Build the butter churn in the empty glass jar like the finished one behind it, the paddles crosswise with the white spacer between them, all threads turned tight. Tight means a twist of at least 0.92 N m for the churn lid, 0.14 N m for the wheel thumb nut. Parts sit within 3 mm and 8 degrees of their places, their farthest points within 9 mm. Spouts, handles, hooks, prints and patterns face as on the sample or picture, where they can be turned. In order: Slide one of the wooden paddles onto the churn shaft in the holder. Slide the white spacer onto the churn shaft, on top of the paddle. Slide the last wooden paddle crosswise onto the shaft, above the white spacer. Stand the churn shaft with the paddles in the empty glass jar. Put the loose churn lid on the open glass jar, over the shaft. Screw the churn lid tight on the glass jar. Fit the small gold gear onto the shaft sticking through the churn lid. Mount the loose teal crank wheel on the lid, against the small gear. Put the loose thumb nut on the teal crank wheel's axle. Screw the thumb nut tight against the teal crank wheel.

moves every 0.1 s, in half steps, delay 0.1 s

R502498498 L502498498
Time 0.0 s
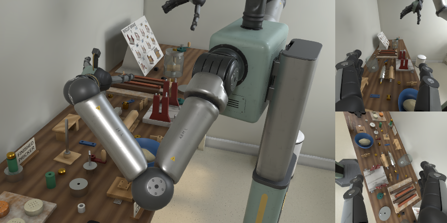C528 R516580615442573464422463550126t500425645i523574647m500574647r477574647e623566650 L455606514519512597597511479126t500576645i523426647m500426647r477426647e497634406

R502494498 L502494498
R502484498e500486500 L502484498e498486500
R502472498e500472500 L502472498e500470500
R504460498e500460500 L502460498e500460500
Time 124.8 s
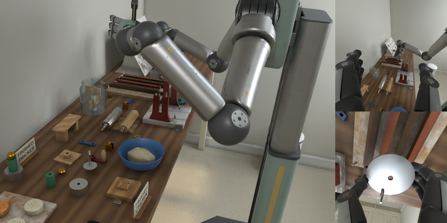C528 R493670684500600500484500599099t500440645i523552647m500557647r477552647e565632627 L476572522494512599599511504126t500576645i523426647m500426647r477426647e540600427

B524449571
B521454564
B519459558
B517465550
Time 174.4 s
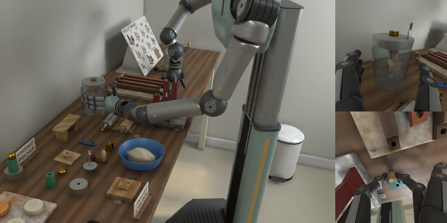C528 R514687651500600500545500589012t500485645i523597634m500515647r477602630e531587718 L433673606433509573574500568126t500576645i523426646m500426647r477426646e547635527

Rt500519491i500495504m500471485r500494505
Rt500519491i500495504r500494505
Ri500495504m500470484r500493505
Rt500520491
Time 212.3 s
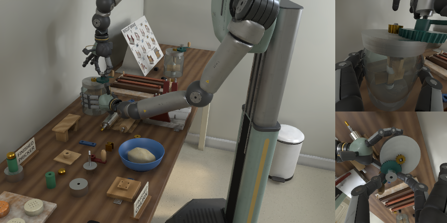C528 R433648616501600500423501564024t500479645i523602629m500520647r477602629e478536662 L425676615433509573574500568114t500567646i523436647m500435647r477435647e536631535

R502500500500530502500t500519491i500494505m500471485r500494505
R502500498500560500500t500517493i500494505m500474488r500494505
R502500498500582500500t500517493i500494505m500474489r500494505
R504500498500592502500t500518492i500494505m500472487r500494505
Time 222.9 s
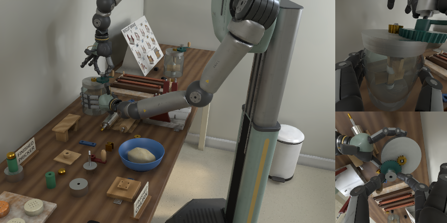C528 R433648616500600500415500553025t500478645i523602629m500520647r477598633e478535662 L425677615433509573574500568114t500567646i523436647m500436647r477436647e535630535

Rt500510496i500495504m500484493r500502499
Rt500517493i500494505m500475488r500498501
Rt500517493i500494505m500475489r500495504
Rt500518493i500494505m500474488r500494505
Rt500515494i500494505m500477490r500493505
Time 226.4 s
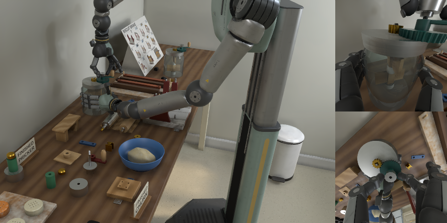C528 R434648616501600500570500571030t500475644i523586641m500523646r477587640e478548668 L425677615433509573574500568114t500567646i523436647m500436647r477436647e535630535

R502498498500452500500i500511492m500501501r500511491
R502496498500424500500i500509494r500509493
R502496500500404500500
R502498500500398500500i500505496r500503497
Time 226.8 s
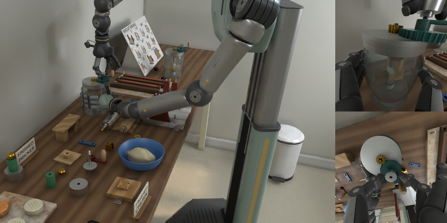C528 R433648616500600500535500594032t500474644i523599632m500524647r477601631e477546667 L425677615433509573574500568114t500567646i523436647m500436647r477436647e535630535

R502498500502396500500i500502498
R502496498502396500500
R502496498500396498500i500503497r500501499e498472476
R500496498500402498500
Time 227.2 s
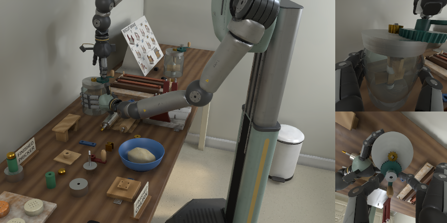C528 R433648616500600500467500594032t500474644i523600632m500524647r477601630e477541665 L425677615433509573574500568114t500567646i523436647m500436647r477436647e535630535

R502496498500412500500
R502496500500438500500
R504498500500472500500
R504498498500494500500
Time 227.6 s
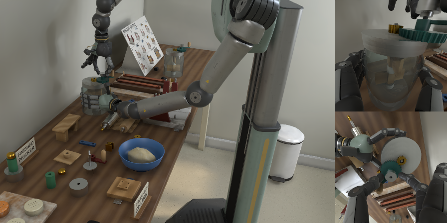C528 R433648616500600500416501554032t500474644i523600631m500524647r477602629e478535662 L425677615433509573574500568114t500567646i523436647m500436647r477436647e536631535

R502498498
hold
Rt500502501i500502498m500496500
Rt500504501m500494500
R502498498
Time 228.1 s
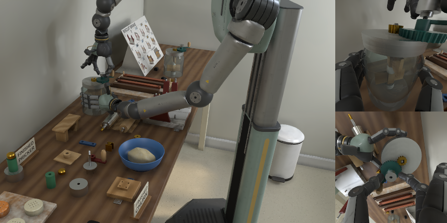C528 R433648616500600500415501553030t500475645i523600631m500523647r477602629e478535662 L425677615433509573574500568114t500567646i523436647m500436647r477436647e536631535

Rt500505500m500494500
Rt500502499m500498499
Rt500507497i500502498m500490496r500499502
Rt500513495i500499501m500480491r500496503
Rt500518493i500496503m500473487r500494505
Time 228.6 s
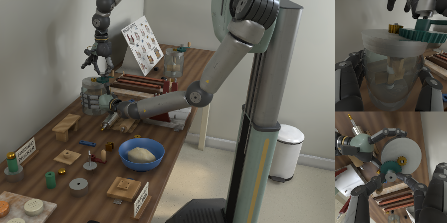C528 R433648616500600500415501553022t500479645i523599632m500518647r477602629e478535662 L425677615433509573574500568114t500567646i523436647m500436647r477436647e536631535

Rt500519492i500494505m500471486r500494505
Rt500519492i500493505r500494505
Ri500493505r500494505
Rm500472487r500493505
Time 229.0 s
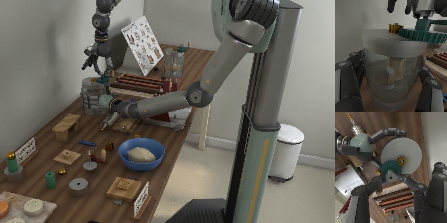C528 R433648616500600500415501553019t500480644i523594636m500517646r477596634e478535662 L425677615433509573574500568114t500567646i523436647m500436647r477436647e536631535

R504498498500518500500t500518493i500495503r500493504
R504498498500550500500i500496503m500473487r500493504
R504500498500576502500i500496502r500493504
R504500498500594502500t500517493i500497502r500493504
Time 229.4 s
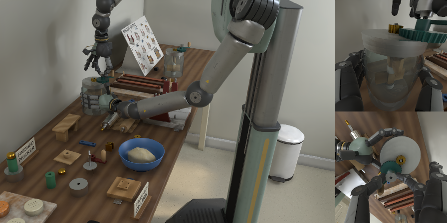C528 R433648616501600500426501567019t500480644i523588641m500517646r477588640e478537662 L425677615433509573574500568114t500567646i523436647m500436647r477436647e536631535

R504500498500600500500i500499500m500474488r500493504
R504500498500602500500i500498501r500494503
R504500496500604502500
R504500496500606502500i500497501r500497501
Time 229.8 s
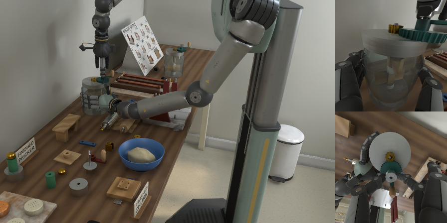C528 R433648616501600500491500600019t500481644i523585642m500517646r477581644e477542665 L425677615433509573574500568114t500567646i523436647m500436647r477436647e535631535

R504500496500596502500
R504500496500586500500t500516494i500497501
R504500496500562500500i500496502
R504500496500530500500
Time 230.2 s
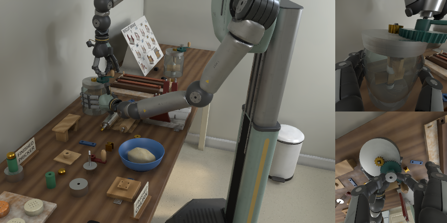C528 R433648616500600500561500579019t500481644i523582643m500517646r477578645e477548667 L425677615433509573574500567114t500567646i523436647m500436647r477436647e535631534

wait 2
Rt500512496m500480492
Rt500504499m500493498
Rt500499500i500501500m500500501
Rm500501500
Rt500499500
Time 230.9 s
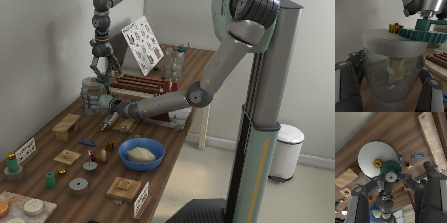C528 R433648616501600500571500570022t500479645i523579645m500518647r477578645e477549667 L425677615433509574574500567114t500567646i523436647m500436647r477436647e535631534

Rt500499500m500500499
Rt500497500m500502500
Rt500496500m500504500
hold
Rt500498500i500502498r500503499
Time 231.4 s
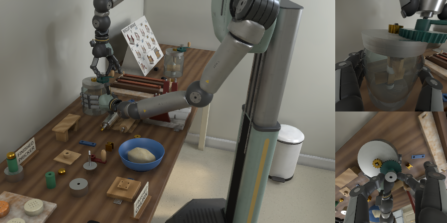C528 R434648616501600500571500571026t500477645i523579645m500521646r477578645e477549667 L425677615433509573574500567114t500567646i523436647m500436647r477436647e535631534

Ri500506496r500507497
Ri500514491m500501500r500514492
Rt500499500i500514492m500501500r500514492
Ri500513491r500513491
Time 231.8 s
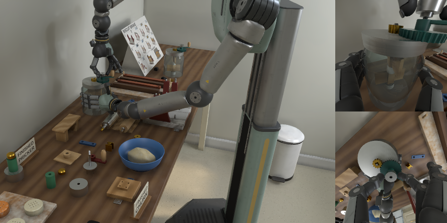C528 R434648616501600500571500571031t500475645i523584642m500523646r477584642e477549667 L425677615433509573574500568114t500567646i523436647m500436647r477436647e536631534

R502498500500494502500i500510492m500501500r500512492
R502498500500466500500i500508493r500509493e498488496
R502498500500436500500r500507495
R500496498500414500500i500503498
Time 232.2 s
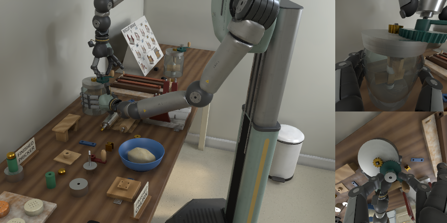C528 R433648616500600500563500578032t500474645i523598632m500524647r477599632e478548667 L425677615433509573574500568114t500567646i523436647m500436647r477436647e535631535

R502496498500402498500
R502496498500394498500i500501499
R502498498500398500500r500501499
R502496498500396500500
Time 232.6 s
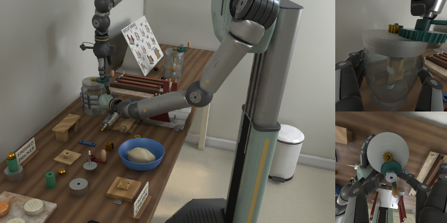C528 R433648616501600500486501599033t500474645i523602630m500524647r477601631e477543666 L425677615433509573574500568114t500567646i523436647m500436647r477436647e535631535

R502496498502398500500r500502498e498474478
R502496498502408500500
R502496500500422500500
R504498500500454498500
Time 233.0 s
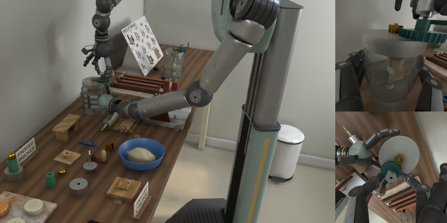C528 R433648616500600500423500564033t500474645i523602629m500524647r477601631e477537663 L425677615433509573574500568114t500567646i523436647m500436647r477436647e535630535

R502498498500484500500
hold
hold
R504498500t500501500m500498500r500502498
R506498501t500505500m500495500
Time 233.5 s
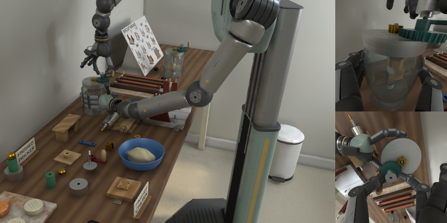C528 R433648616500600500415500553033t500474645i523602629m500524647r477601631e478536662 L425677615433509573574500568114t500567646i523436647m500436647r477436647e535630535

hold
Rm500495500
Rt500505500m500495500
R502498498500506500500t500501500m500499500
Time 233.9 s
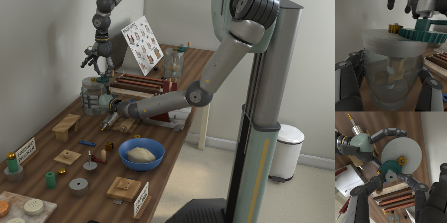C528 R433648616500600500415500553025t500478645i523602629m500520647r477600631e478536662 L425677615433509573574500568114t500567646i523436647m500436647r477436647e535630535

R502500498500532500500t500508497i500499501m500487495r500501499
R502500500500564500500t500516494i500497503m500475489r500498502
R504500498500586502500t500520491i500495504m500470485r500494505
R504502498500600502500i500494505r500493506 Li500515502r500513502
